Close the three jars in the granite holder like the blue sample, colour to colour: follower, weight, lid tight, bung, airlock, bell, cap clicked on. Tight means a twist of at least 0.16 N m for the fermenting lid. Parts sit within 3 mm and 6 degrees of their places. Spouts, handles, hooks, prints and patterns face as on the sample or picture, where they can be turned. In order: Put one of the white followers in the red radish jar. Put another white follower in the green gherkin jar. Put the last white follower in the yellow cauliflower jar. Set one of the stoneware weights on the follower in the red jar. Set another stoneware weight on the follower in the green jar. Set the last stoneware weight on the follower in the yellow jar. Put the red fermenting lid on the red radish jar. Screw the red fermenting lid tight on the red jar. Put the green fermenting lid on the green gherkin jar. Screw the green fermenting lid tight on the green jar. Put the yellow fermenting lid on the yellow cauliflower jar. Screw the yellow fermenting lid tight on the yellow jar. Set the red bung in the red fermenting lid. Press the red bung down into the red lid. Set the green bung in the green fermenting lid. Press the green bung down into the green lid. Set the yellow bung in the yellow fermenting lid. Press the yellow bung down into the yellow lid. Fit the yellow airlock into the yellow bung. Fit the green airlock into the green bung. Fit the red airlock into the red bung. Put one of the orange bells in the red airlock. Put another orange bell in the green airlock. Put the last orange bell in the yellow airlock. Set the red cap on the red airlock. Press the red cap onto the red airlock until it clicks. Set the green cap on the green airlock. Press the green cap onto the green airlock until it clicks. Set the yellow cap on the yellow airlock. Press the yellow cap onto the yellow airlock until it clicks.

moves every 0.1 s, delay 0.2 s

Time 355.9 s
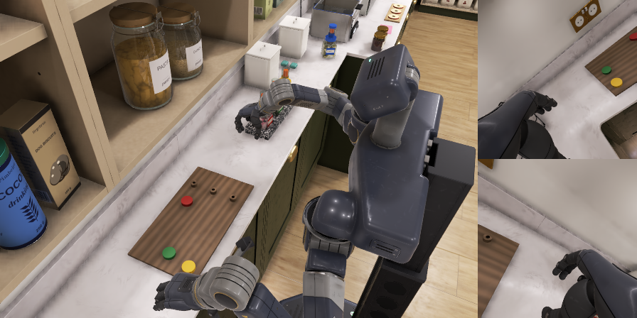C543 R506716512500600500420500560052t515513624i524580625m507581625r490540566l479539559e581697544 L474696347500600500590500456096t515512623i521394624m504394625r487393622l472396602e537705310

R486508449500494500500e460483491
R487508450500494500500
R487508450499494500500
R486508450499494500500
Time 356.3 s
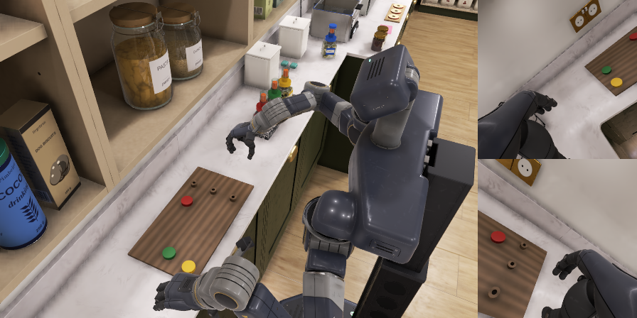C543 R498720486500600500414500551052t515513624i524580625m507581625r490540566l479539559e562692539 L474696347500600500590500456096t515512623i521394624m504394625r487393622l472396602e537705310

R484509451500493501500e462499472
R480510454500492501500e466497471
R471512463500491500500e474500476
R462514476500491500500e482502481
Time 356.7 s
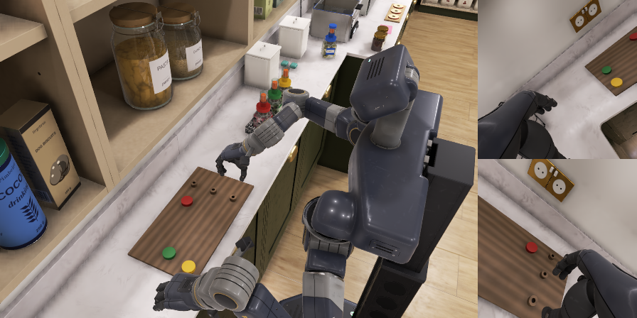C543 R491724467500600500410500543052t515513624i524580625m507581625r490540566l479539559e545692526 L474696347500600500590500456096t515512623i521394624m504394625r487393622l472396602e537705310

R456515495499491501500e493509489
R453516511499490501500
R453515520499491501500
R455514524500492501500
